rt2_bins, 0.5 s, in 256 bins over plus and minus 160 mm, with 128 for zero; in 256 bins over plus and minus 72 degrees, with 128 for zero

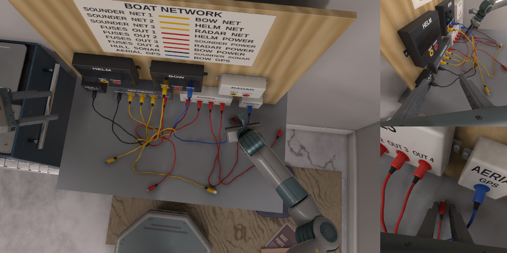R 705 -265 18, 48 14 -86, 28 -96 0, 26. L 630 379 265, 37 -72 -58, -89 -45 0, 74. Base. Camera 394 -110 1271, 21 2 -98, 11 -99 0

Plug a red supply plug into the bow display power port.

0 128 128 137 128 128 128 254 128 128 128 128 128 128 107 128 128 128
